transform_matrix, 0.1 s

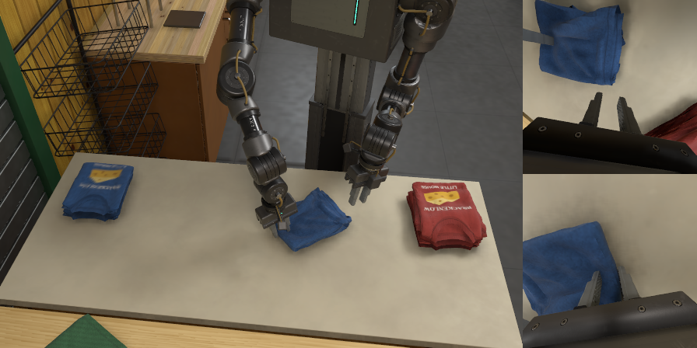R 465 25 17, -14 10 -98, 78 -60 -18, 30. L 338 209 113, 14 -10 -98, -78 60 -17, 28. Base. Camera 1388 417 1205, -65 -32 -69, -44 90 0
right matrix: 0.611 0.779 -0.142 0.465 0.791 -0.602 0.105 0.025 -0.004 -0.176 -0.984 0.017; gripper: 0.030
left matrix: -0.611 -0.780 0.139 0.338 -0.792 0.602 -0.104 0.209 -0.002 -0.173 -0.985 0.113; gripper: 0.028
base: 0.000 0.000 0.000

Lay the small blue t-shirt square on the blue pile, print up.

right matrix: 0.612 0.778 -0.142 0.463 0.791 -0.603 0.104 0.027 -0.005 -0.177 -0.984 0.016; gripper: 0.025
left matrix: -0.611 -0.780 0.138 0.338 -0.792 0.602 -0.104 0.209 -0.002 -0.173 -0.985 0.113
